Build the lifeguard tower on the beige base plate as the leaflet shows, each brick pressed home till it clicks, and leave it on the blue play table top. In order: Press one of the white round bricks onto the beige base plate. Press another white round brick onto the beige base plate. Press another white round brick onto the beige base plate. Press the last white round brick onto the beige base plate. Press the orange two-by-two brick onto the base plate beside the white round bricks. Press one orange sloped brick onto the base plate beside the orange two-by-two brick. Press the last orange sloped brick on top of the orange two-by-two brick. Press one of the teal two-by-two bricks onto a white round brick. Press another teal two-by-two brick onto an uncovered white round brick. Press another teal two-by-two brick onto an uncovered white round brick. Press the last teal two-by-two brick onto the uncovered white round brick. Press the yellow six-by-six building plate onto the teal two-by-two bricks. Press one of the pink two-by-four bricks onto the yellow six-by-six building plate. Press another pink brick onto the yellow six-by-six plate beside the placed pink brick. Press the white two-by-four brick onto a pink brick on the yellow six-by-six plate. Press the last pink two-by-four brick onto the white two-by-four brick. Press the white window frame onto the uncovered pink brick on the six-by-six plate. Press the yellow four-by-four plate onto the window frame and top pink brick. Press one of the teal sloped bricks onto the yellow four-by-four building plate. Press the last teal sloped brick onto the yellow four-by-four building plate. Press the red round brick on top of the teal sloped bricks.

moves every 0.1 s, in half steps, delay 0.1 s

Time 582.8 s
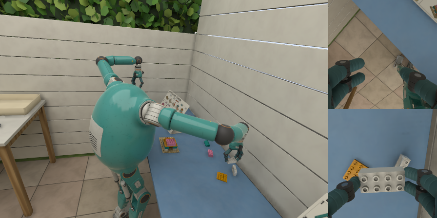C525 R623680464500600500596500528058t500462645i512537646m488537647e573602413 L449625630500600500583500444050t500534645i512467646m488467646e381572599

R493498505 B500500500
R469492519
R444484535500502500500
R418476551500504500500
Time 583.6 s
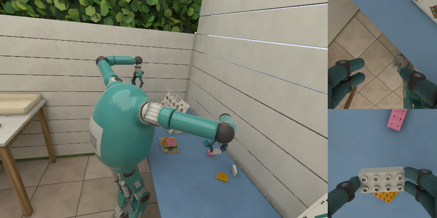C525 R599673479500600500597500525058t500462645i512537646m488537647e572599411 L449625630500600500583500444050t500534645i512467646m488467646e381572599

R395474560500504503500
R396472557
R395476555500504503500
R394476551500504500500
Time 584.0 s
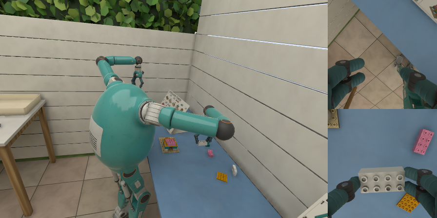C525 R576668491500600500597500523058t500462645i512537646m488537647e574598417 L449625630500600500583500444050t500534645i512467646m488467646e381571599

R390478549500504500500
R390486546
R388496546500504503500e512518582
R388512543
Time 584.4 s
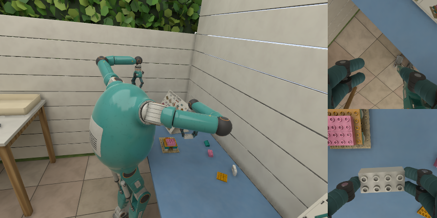C525 R553664502501600500598499520058t500462645i512537646m488537647e577601430 L449625630500600500583500444050t500534645i512467646m488467646e381571599

R395526538498504501500
R410542535
R433552526501502502500
R460556513501502502500
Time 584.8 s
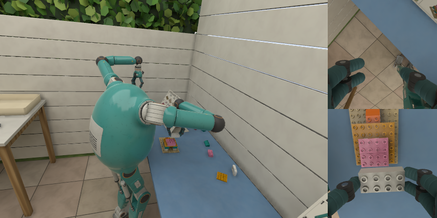C525 R532671510500600499598500518058t500462645i512537646m488537647e577609449 L449625630500600500583500444050t500534645i512467646m488467646e381571599

R486552505
R500532500
R502512499
hold
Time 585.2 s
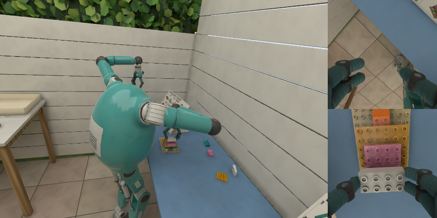C525 R529679511500600499599500517058t500462645i512537646m488537647e575617453 L449625630500600500583500444050t500534645i512467646m488467646e381572599

hold
R501512502500500497500t500527493i500478495m500477494
R501522502t500529493i500477495m500476494
R500520500500498497500t500529492
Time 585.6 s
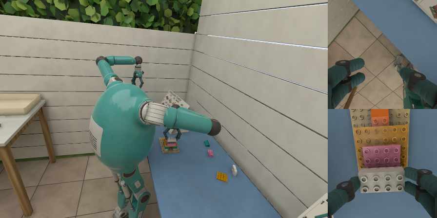C525 R529681511501600500599499517057t500462645i512537646m488536646e575617453 L449625630500600500583500444050t500534645i512467646m488467646e381571599

R502512499
R500510500
R500510500
R500514500
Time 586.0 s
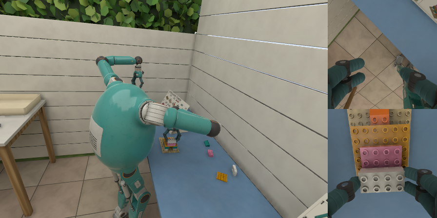C525 R529684511502600500598498518057t500462645i512537646m488536646e575619453 L449625630500600500583500444050t500534645i512467646m488467646e381572599

R500520497
R501526494
R501532494
R501526494
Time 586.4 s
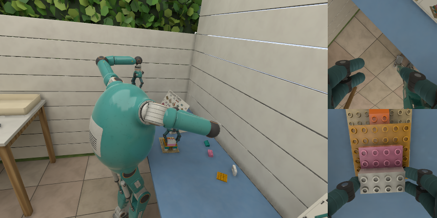C525 R529685511502600501598498518057t500462645i512537646m488536646e574620453 L449625630500600500583500444050t500534645i512467646m488467646e381572599

hold
hold
hold
R499510498
R498500501500500500500t500523495i500483497m500483497
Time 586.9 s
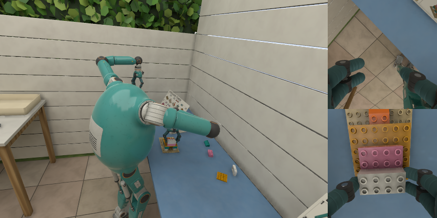C525 R529686511502600501598498518057t500462645i512537646m488536645e574621452 L449625630500600500583500444050t500534645i512467646m488467646e381572599

R498500501t500508499i500494500m500494500
Rt500499500i500501500m500501500
Rt500498500i500502500m500502500
Rt500497500i500503500m500502500
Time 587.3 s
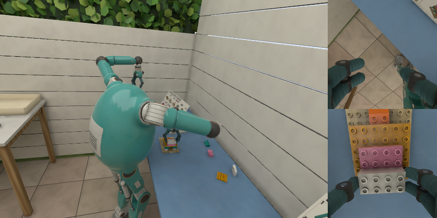C525 R529685511502600501598498518061t500460645i512538646m488538646e574621453 L449625630500600500583500444050t500534645i512467646m488467646e381572599

R500500500t500496500i500503500m500503500
Rt500492500i500507500m500508500
Rt500494500m500507500
hold
hold
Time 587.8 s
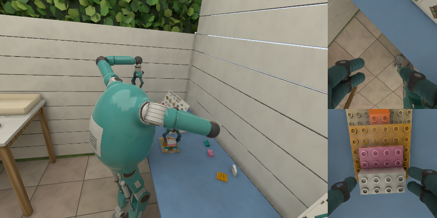C525 R529685511502600501598498518074t500453645i512545646m488545646e574621453 L449625630500600500583500444050t500534645i512467646m488467646e381571599

R500496500t500500501m500501501
R503466500e507472503
R512434499500502500500
R549430497500508500500
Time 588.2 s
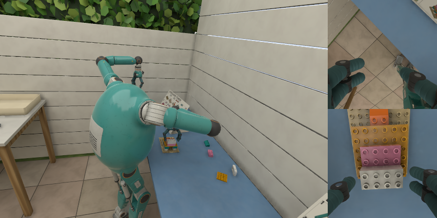C525 R530680512502600501598498518077t500452646i512546646m488547647e575618453 L449625630500600500583500444050t500534645i512467646m488467646e381571599

R589448493500512503500t500504500i500495501m500496500
R615468492500512503500t500512500i500488501m500488500
R623480491500512500500i500488500
R626490491500512500500t500511500i500489500m500488500
